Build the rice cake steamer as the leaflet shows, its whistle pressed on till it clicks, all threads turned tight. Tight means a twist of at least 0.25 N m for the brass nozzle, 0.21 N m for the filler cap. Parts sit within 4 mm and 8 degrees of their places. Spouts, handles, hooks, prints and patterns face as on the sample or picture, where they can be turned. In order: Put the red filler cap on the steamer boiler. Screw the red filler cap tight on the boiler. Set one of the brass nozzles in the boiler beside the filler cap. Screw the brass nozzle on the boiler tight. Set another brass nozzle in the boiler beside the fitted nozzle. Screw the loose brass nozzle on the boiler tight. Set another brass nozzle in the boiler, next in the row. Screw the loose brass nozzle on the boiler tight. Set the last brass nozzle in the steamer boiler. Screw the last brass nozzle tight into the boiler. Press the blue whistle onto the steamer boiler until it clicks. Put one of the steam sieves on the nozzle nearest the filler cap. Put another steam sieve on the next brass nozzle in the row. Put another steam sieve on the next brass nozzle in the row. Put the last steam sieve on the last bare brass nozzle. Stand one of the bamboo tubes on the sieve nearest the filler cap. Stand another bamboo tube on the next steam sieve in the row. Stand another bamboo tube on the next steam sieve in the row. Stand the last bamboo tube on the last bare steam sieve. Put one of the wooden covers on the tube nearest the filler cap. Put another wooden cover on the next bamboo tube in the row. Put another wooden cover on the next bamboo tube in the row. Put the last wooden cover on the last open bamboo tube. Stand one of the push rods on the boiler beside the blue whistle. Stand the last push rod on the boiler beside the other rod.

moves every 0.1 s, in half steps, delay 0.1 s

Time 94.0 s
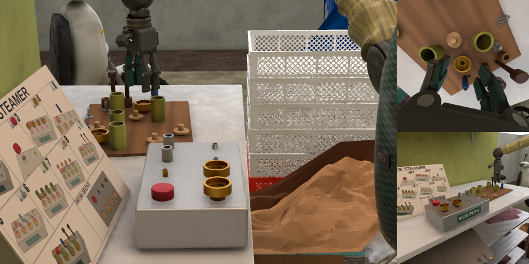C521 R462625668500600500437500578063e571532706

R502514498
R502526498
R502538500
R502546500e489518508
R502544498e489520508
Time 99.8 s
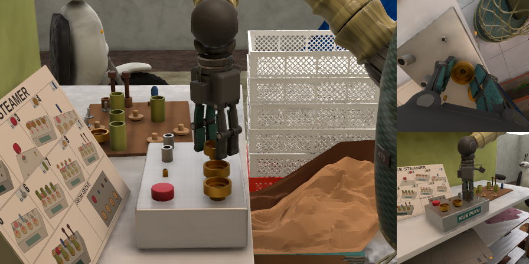C521 R506619538500600500566500425045e522518649

R500510500
R500506500
R502504498
hold
hold
R500502498500524500500e505494497
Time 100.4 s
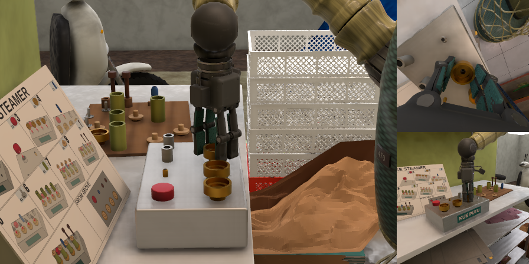C521 R506620538500600500566500425045e521518649

R500502500500554500500
R500502500500584500500
R500502498500604502500e536448468
R500502498500612502500
R500502500500614500500
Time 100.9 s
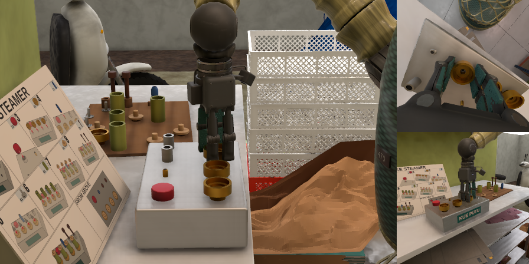C521 R506620538500600500504500400045e529508643

R500502500500614500500
R500502500502612502500
R500502500502614502490
R502502500502612502500e559442429
R500502500502612500500
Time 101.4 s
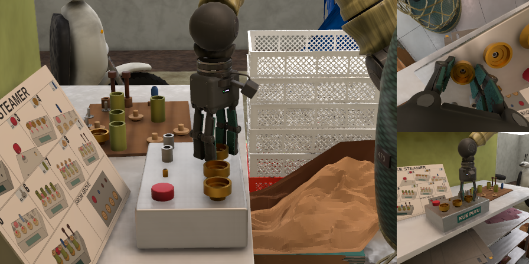C521 R506620538500600499415500447045e544491628

R500502500502614500500
R500502500502612500500
R500502500504612499500
R500502500504614499500
R500502500502614500500
